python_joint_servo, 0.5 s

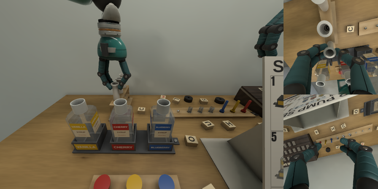R joints 89 87 -68 106 102 -90 -37, 442 -341 265, 1 1 -100, 23 97 1, 48, tips 0 -33 146, 12 32 147, -12 32 147. L joints 97 43 -83 86 -88 82 -42, 509 93 149, 1 4 -100, -27 -96 -4, 16, tips 0 17 146, 12 -16 147, -12 -16 147. Torso joints 471. Base. Head 0 30. Camera 198 0 287, 87 0 -50, 0 -100 0
right.servo_j([1.556, 1.512, -1.187, 1.847, 1.784, -1.574, -0.640])
right.gripper.move(0.048)
right.move_thumb(0.000, -0.033, 0.146)
right.move_index(0.012, 0.032, 0.147)
right.move_middle(-0.012, 0.032, 0.147)
left.servo_j([1.686, 0.745, -1.448, 1.505, -1.538, 1.425, -0.737])
left.gripper.move(0.016)
left.move_thumb(0.000, 0.017, 0.146)
left.move_index(0.012, -0.016, 0.147)
left.move_middle(-0.012, -0.016, 0.147)
torso.move(0.471)
base.move(0.000, 0.000, 0.000)
head.move(0.000, 0.519)

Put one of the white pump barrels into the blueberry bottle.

left.servo_j([1.708, 0.757, -1.435, 1.511, -1.518, 1.449, -0.738])
left.gripper.move(0.000)
left.move_thumb(0.000, 0.004, 0.140)
left.move_index(0.012, -0.007, 0.143)
left.move_middle(-0.012, -0.007, 0.143)
head.move(-0.002, 0.519)
